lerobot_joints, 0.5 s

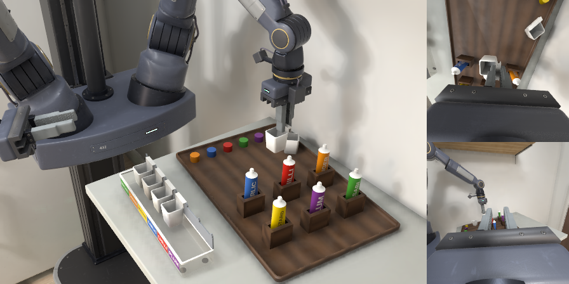R joints 1 28 -44 118 83 107 27, 417 -212 318, 42 90 15, 91 -42 0, 26. L joints -34 37 -52 97 10 55 -16, 476 260 172, 1 0 -100, -1 100 0, 9. Torso joints 580. Base. Camera 1215 -418 782, -70 45 -55, 55 83 -2
{"right_j1.pos": 1.4, "right_j2.pos": 28.1, "right_j3.pos": -43.6, "right_j4.pos": 117.8, "right_j5.pos": 83.5, "right_j6.pos": 107.4, "right_j7.pos": 27.4, "right_grip.pos": 23, "left_j1.pos": -34.3, "left_j2.pos": 36.5, "left_j3.pos": -52.1, "left_j4.pos": 96.9, "left_j5.pos": 10.2, "left_j6.pos": 54.6, "left_j7.pos": -15.5, "left_grip.pos": 8, "t1.pos": 579.7, "forward.pos": 0.0, "left.pos": 0.0, "turn_left.pos": 0.0}

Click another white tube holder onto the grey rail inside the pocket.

{"right_j1.pos": 1.2, "right_j2.pos": 27.9, "right_j3.pos": -43.6, "right_j4.pos": 117.8, "right_j5.pos": 83.5, "right_j6.pos": 107.2, "right_j7.pos": 27.6, "right_grip.pos": 23, "left_j1.pos": -47.5, "left_j2.pos": 43.4, "left_j3.pos": -49.8, "left_j4.pos": 88.7, "left_j5.pos": 13.3, "left_j6.pos": 62.6, "left_j7.pos": -1.5, "left_grip.pos": 0, "t1.pos": 578.7, "forward.pos": 0.0, "left.pos": 0.2, "turn_left.pos": 0.0}
